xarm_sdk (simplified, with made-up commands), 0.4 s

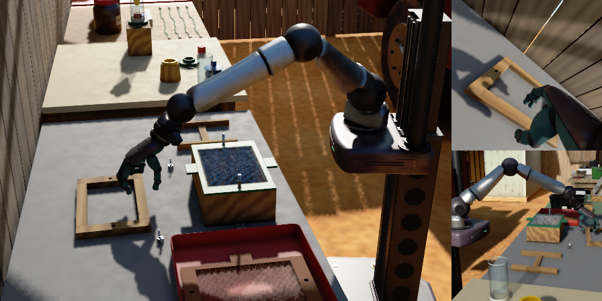R 682 341 51, 0 0 -100, 97 22 0, 54, tips 15 13 124, 23 81 125, 6 81 125, -10 40 66, -22 39 60. Base. Camera 399 1802 870, 4 -90 -44, -100 -4 0
arm.set_servo_cartesian([681.7, 341.0, 51.2, -179.8, -0.1, 103.0])
arm.set_gripper_position(476)
arm.move_thumb(14.9, 12.5, 124.2)
arm.move_index(23.4, 81.1, 125.1)
arm.move_middle(6.1, 81.4, 125.0)
arm.move_ring(-10.0, 40.1, 66.2)
arm.move_little(-21.5, 39.3, 59.5)
base.move(0.0, 0.0, 0.0)

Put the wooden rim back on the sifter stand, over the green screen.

arm.set_servo_cartesian([683.4, 341.2, 47.9, -180.1, 0.2, 101.5])
arm.set_gripper_position(479)
arm.move_thumb(14.9, 12.6, 124.4)
arm.move_index(23.4, 81.3, 125.1)
arm.move_middle(6.1, 81.6, 125.0)
arm.move_ring(-9.9, 40.2, 65.7)
arm.move_little(-21.1, 39.3, 59.3)
